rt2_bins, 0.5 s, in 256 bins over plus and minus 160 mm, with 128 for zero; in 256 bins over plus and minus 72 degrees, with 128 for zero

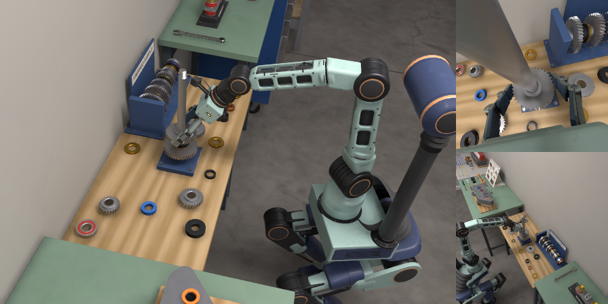R 559 -152 128, 57 -16 -81, -28 -96 0, 93. Base. Camera 639 1014 1136, -15 -72 -68, -99 12 9

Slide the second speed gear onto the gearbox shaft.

0 128 127 127 128 129 128 51 128 128 128
